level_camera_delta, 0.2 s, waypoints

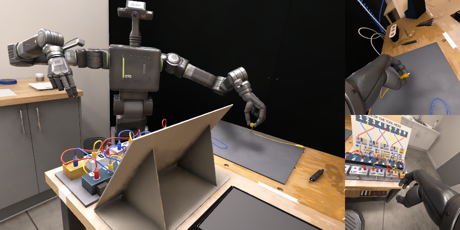R -362 203 776, 23 97 11, 42 0 -91, 26, tips 15 26 124, 24 67 125, 6 67 125, -10 41 66, -21 39 60. L 386 300 876, -5 99 -13, -91 0 40, 9, tips 15 -34 124, 23 -59 125, 6 -59 125, -10 -42 56, -22 -42 51. Base. Camera 1292, 3 32 95, 100 -8 0

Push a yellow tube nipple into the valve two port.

R500500500500500500499t500500500i500500500m500501500l499500500 L465453506491503505491t501492498i499504499m500504498r500501500l500500500 B500500500
